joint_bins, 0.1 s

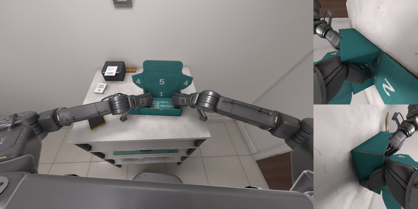R joints 58 51 -79 119 39 -43 -30, 505 -96 870, 70 -10 -71, -1 99 -14, 4, tips 10 32 104, 17 49 103, 4 48 104, -10 48 101, -23 47 91. L joints 52 50 -77 121 23 -41 -21, 504 83 869, 77 8 -63, -3 100 8, 0, tips 15 -35 104, 15 -50 106, 4 -46 107, -10 -42 102, -23 -42 91. Torso joints 696. Base. Camera 123 4 1357, 59 3 -81, 6 -100 0

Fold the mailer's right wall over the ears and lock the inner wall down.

128 128 128 128 128 128 128 0 128 128 128 128 128 128 128 128 128 128 128 128 128 128 128 141 130 123 125 159 126 118 26 127 132 128 128 125 128 128 124 128 128 125 128 128 124 128 128 128 128 128
